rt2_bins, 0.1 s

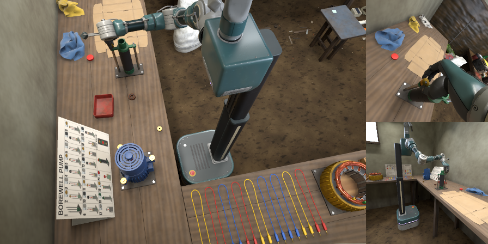R 466 -455 1032, 0 1 -100, 0 -100 -1, 16, tips 16 31 124, 24 62 126, 6 62 125, -10 43 56, -22 42 51. Base. Camera 344 518 2036, -13 -41 -90, -97 23 3

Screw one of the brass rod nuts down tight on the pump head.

0 128 128 128 128 128 128 251 128 128 128 128 128 128 128 128 128 128 128 128 128 128 128 128 128 128
